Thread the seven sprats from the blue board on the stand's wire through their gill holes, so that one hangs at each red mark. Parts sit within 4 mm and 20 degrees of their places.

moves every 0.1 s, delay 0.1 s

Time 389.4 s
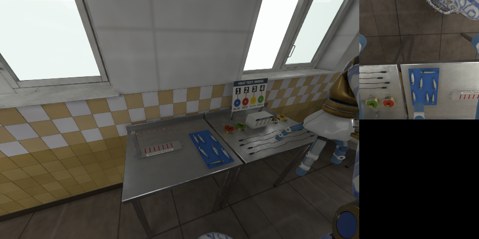C532 R601573318500600500403500525142t500418647i571541647m429541647e552536257

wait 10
B502500503
B508499512
B516497524
B525496537
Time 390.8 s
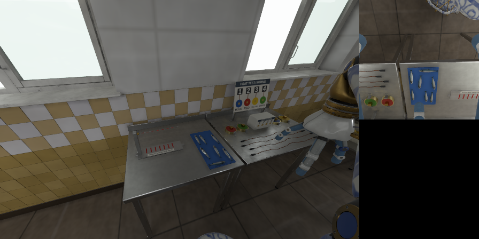C532 R601573318500600500403500525142t500418647i571541647m429541647e553536257

B532495547
B538495556
B542495563
B546495568
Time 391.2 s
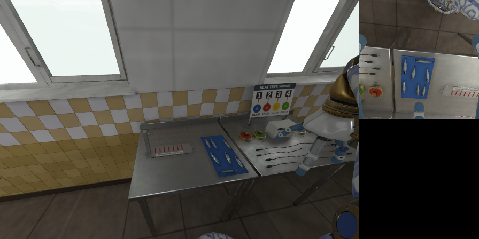C532 R600573318500600500403500525142t500418647i571541647m429541647e552536255

B547494571
B547494570
B545495567
B542495562
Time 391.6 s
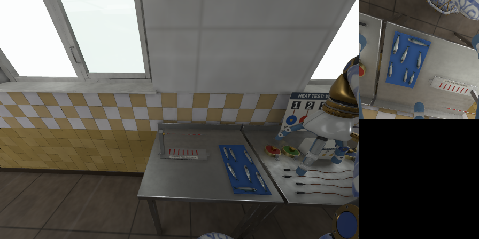C532 R600573318500600500403500525142t500418647i571541647m429541647e552536255

B537495555
B530496545
B523497534
B515498522
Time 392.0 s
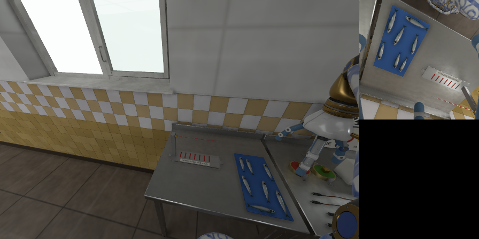C532 R600573318500600500403500525142t500418647i571541647m429541647e552536256

hold
hold
hold
R500506500500499500500t500505500i495497500m505497500 B500500500
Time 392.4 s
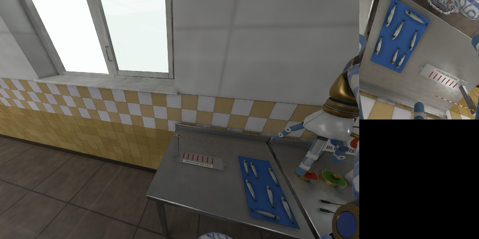C532 R601573318500600500403500525142t500418647i571541647m429541647e553536257

R500513500500498500500t500511500i491495500m509495500
R500521499500496500500t500511500i490494500m510494500
R501527499500495500500t500509499i491495499m509495499
R501531499500495500500t500507500i491495500m509495500
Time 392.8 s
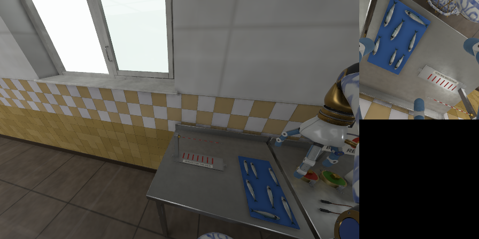C532 R601580318500600500402500521124t500430647i561535647m439535647e552536256

R500531498500495500500t500505500i490494500m510494500
R500531498500495500500t500506500i490494500m510494500
R501530499501494499500t500507500i490494500m510494500
R501531499501494499500t500508500i490494500m510494500
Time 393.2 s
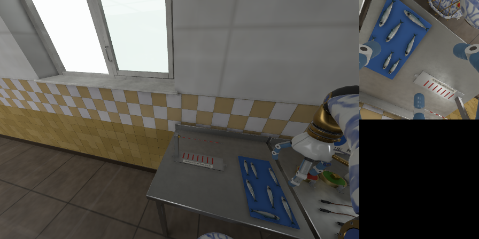C532 R601593317499600499401499514101t500438647i549528647m451528647e550536254

R500531498500495500500t500508500i490494499m510494499
R500531498500495500500t500508500i490494494m510494494
R500531499500495500500t500508500i490494490m510494490
R500530498500495500500t500509500i489494488m511494488
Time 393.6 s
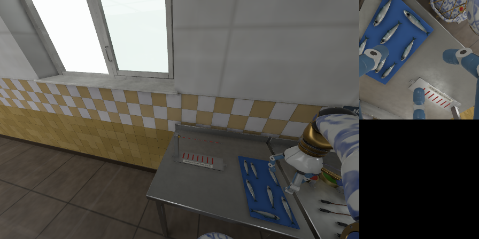C532 R601607316500600500400500506074t500448647i536520643m464520643e550536253

R501530498500494500500t500511495i491495491m509495491
R501531498501494499500t500512491i496498496m504498496
R500531499501495499500t500511488i498499498m502499498
R500531499500495500500t500511491
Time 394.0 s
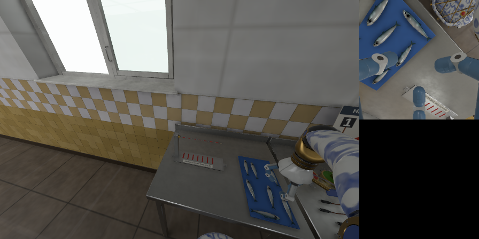C532 R601620316500600500400500498050t500462640i526515633m474515633e551536254

R501531499500495500500t500507499i494496497m506496497
R501531498500495500500t500496504i499500500m501500500
R500531498500495499500t500498500
R500531499501494499500t500502496
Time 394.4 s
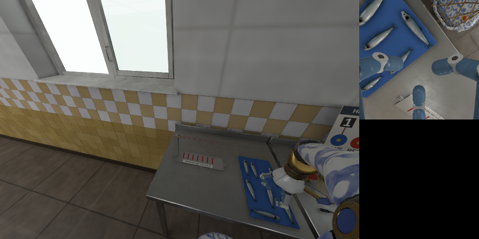C532 R601633315499600499400499491042t500467638i523513632m477513632e553536258

R500531499501494500500t500503496i498499499m502499499
R500530498500495500500t500506497i492495496m508495496
R500530499500495500500t500499499i501500500m499500500
R500531499500494499500t500501500i504502502m496502502
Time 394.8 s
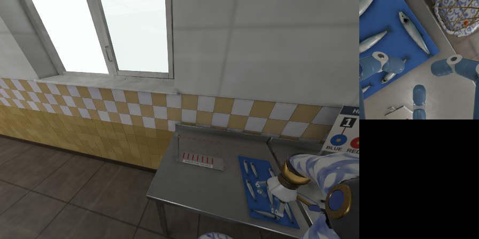C532 R601646314499600500402499483034t500472633i520512630m480512630e557537263

R501530499501495499500
R501527499501495500500t500501500
R500523499500495500500
R500517500500496500500
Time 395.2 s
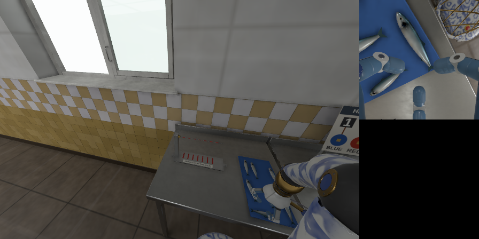C532 R601658314499600500403499475042t500471633i525515633m475515633e562539269

R500511501
R500505500
R500501500500499499500
hold
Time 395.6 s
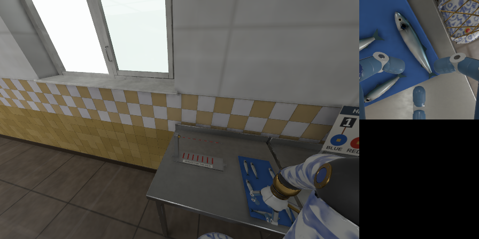C532 R601662314500600500404500472042t500471633i525515633m475515633e564540272

R500500500500500500500
R500500500
hold
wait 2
R499511500
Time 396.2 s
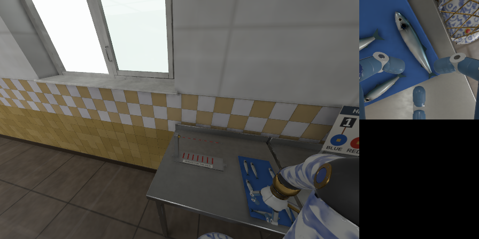C532 R601662314500600500404500472042t500471633i525515633m475515633e564540272

R498521500500501500500
R499523501
R499518501
R500513500
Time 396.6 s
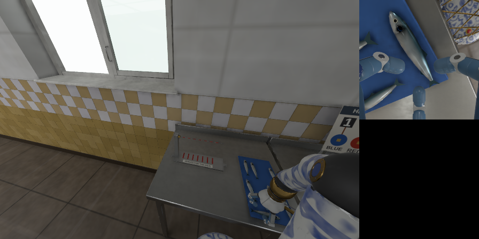C532 R601669314500600500404500473042t500471633i525515633m475515633e567542276

R500509500
hold
hold
Rt500506500i496498500m504498500
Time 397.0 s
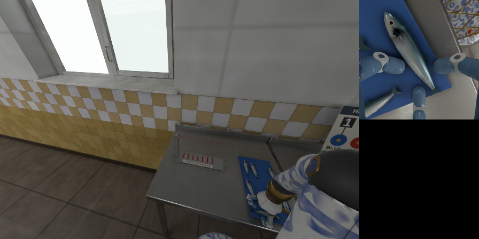C532 R601673314500600500404500473042t500471632i525515632m475515632e569543279

hold
hold
Ri496498501m504498501
Rt500502501
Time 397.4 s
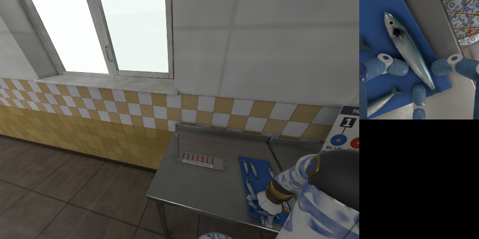C532 R601673314500600500404500473034t500476632i522513632m478513632e569543279

Ri496498501m504498501
Rt500503500i496498500m504498500
Rt500504500i496497500m504497500
Ri496497500m504497500
Rt500501500i500500501m504497500
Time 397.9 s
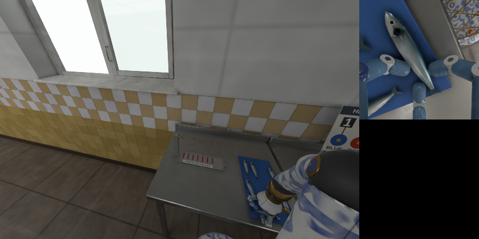C532 R601673314500600500404500473027t500479633i519511632m482511632e569543279

Rt500499500m501500500
Rt500501498i497498498m502499498
Rt500503498i494496497m504498497
Rt500505497i492496496m506497496
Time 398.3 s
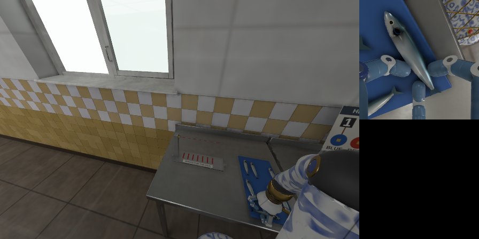C532 R601673314500600500404500473024t500480632i518510632m484509632e569543279

R500499500t500504498m505498497
R500495500i493496497m505499498
R500489500t500503499i493495497
R500483500
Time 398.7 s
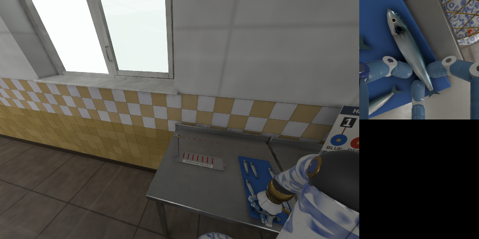C532 R601672314500600500404500473020t500482631i517510632m486507630e569543278

R500480500
R500480500i492496496m504501499
R500485500
R500493500
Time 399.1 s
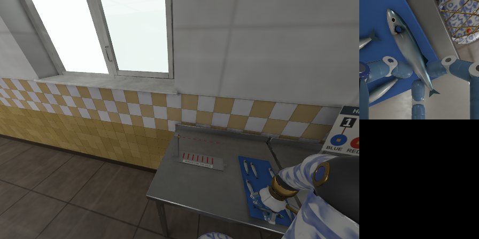C532 R601664314500600500404500473020t500482631i517509632m486507631e565541273

R500498500
hold
hold
R500494501501506503500
R500487504501514508500i493495495m505501498
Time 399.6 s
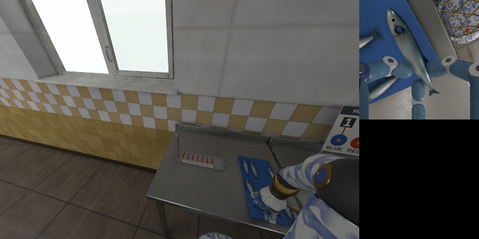C532 R601663314500600500404500473020t500482631i517510632m486507631e564540272

R499481509501524513500
R498479516499531517500
R497479522497534519500
R496482525496534521500i493497496m505498497
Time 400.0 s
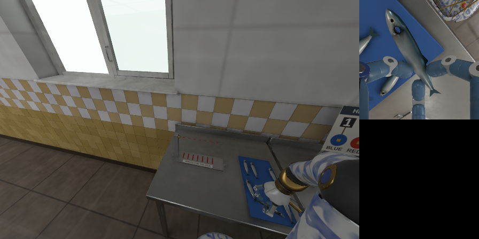C532 R600656318484599503401484503020t500482631i517509632m486507631e566540272

R495485527494533521500
R495486528491532522500
R494488529489532522500
R494490529487531522500m504500498
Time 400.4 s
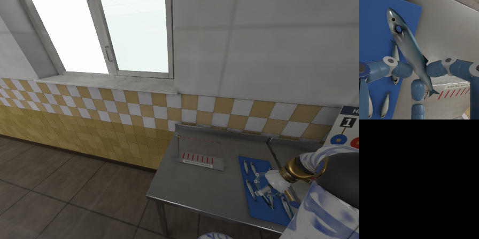C532 R597648329459591508423461550019t500482631i517509631m486506630e573545279

R493491529485529523500
R493492530484528524500
R493493530482527524500
R493493530480526524500i493496496m505501498
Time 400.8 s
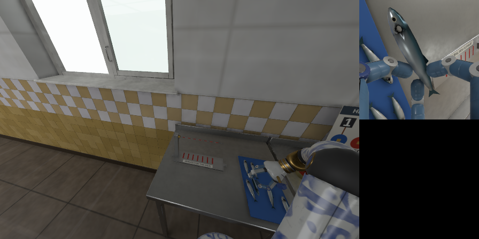C532 R594644341437576512465458584019t500482631i517509631m486505630e581552288

R492494530478523524500
R492495530477521525500
R491495531475520525500
R490496530474518525500
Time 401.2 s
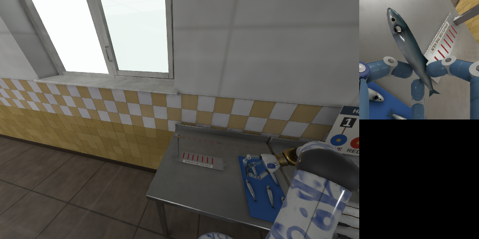C532 R590640354419556516507483598019t500482631i517509631m486506630e589563297

R489496530473516525500
R489497530472514526500
R489498530471511526500e518536513
R488499529471509526500e523537507
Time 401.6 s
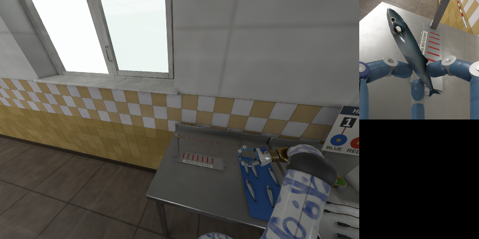C532 R586638367407532518528528592019t500482631i517509631m486506630e594576305

R488500525471507525500e522535503
R488500521472505524500e519533501
R490501515478503519500e512525502
R492501508485501513500e505515503
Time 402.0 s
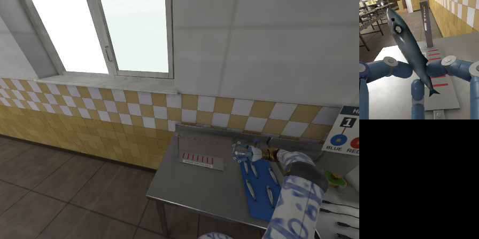C532 R581636377402506519518570569019t500482631i517509631m486506630e602590308

R495501503492501507500
hold
hold
R499500500
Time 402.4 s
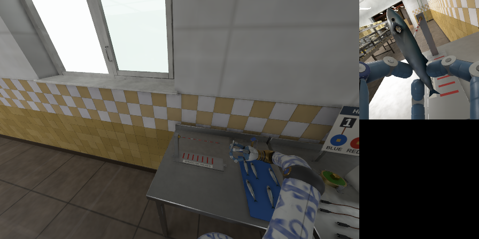C532 R579637380402497520509581557019t500482631i517509631m486506630e604595308

R498502501
R495511502
R491519503
R488515503
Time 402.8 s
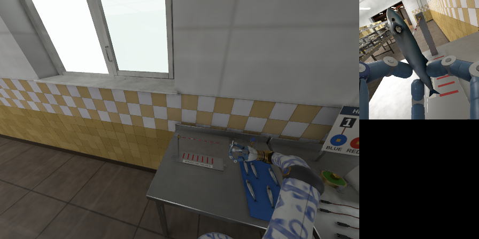C532 R578638380402497521509581558019t500482631i517509631m486506630e604595309

R487506503
R488500503
R489500503
R489500503i493495496m505502498
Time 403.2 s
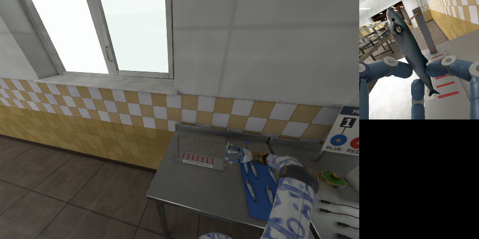C532 R573642381402497521509581558019t500482631i517509631m486506630e602596311

R488500503
R485500503
R482499504i493497497m504499498
R477499505
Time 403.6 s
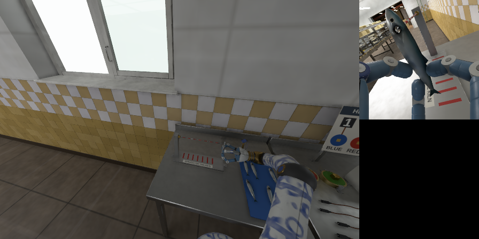C532 R567643383402497521509581558019t500482631i517509632m487506630e600595311

R472499507
R462500510
R456500511i493496496
R461500509
